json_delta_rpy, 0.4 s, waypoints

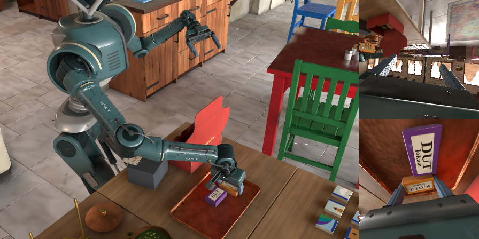R 592 -271 20, 14 32 -94, -91 41 1, 69. L 442 323 285, 55 -69 -47, 82 56 13, 110. Base. Camera 564 -1231 942, -13 82 -56, 99 16 0

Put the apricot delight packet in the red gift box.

{"right": {"position": {"x": -38.4, "y": -12.4, "z": 41.0}, "rotation": {"roll": 0.0, "pitch": -0.1, "yaw": 0.0}, "grip": 0.61}, "left": {"position": {"x": 0.1, "y": 0.0, "z": 0.0}}}
